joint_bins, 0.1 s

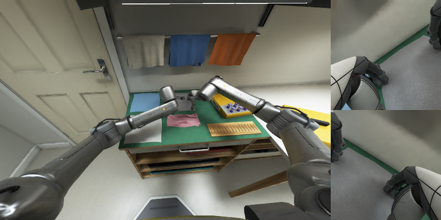R joints 49 52 -45 90 -139 61 -130, 721 -228 20, 11 7 -99, 99 -4 10, 74, tips 11 6 134, 25 96 135, 7 96 135, -12 96 132. L joints 55 11 -58 82 13 -82 73, 723 -65 20, 10 -3 -99, -99 -3 -10, 73, tips 11 -6 134, 25 -96 135, 6 -96 135, -12 -96 131. Torso joints 662. Base. Head -4 45. Camera 137 -7 563, 70 -4 -72, -6 -100 0

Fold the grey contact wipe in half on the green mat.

129 127 128 126 130 128 126 189 128 128 128 128 128 128 128 128 128 128 128 128 129 128 129 127 130 127 127 187 128 128 128 128 128 128 128 128 128 128 128 128 128 128 128 128 128 128
